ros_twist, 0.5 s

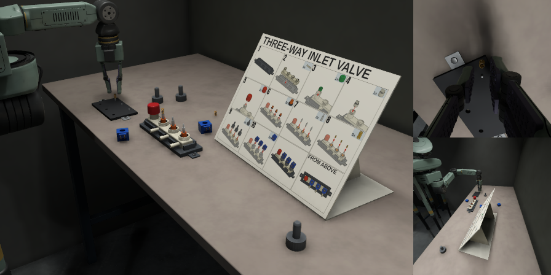R 600 363 900, 0 0 -100, 91 -42 0, 20. Base. Camera 85 -993 1391, 49 76 -44, 83 -55 -2

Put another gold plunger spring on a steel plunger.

twist: {linear: {x: 0.001, y: 0.001, z: -0.035}, angular: {x: 0.00, y: 0.00, z: 0.00}}
gripper: {position: 0.020}
cmd_vel: {linear: {x: 0.000, y: 0.000}, angular: {z: 0.000}}
